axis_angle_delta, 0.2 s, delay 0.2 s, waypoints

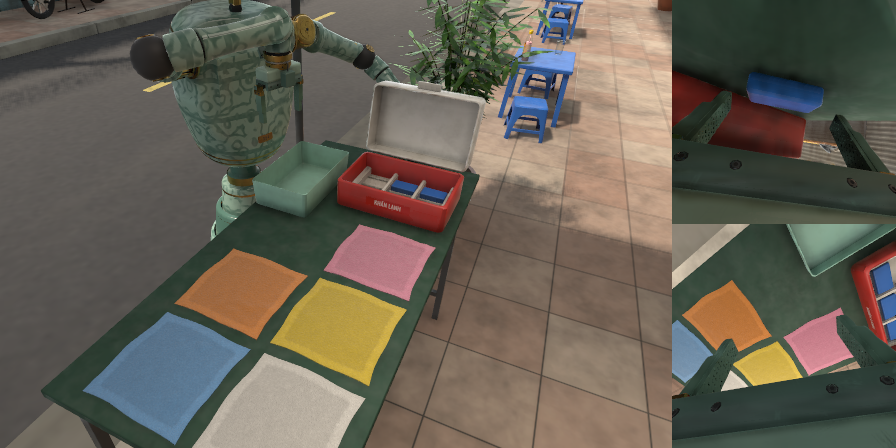R 391 -127 392, 0 0 -100, 0 100 0, 110. L 466 481 44, 59 -48 -65, 63 78 0, 110. Base. Camera 1272 -855 854, -55 59 -59, 72 69 2

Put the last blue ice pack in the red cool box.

right position: 0.0 0.0 0.0
left position: 1.3 -1.0 -1.9; rotation: -0.01 -1.00 0.00 0.5
base: 0.0 0.0 0.0
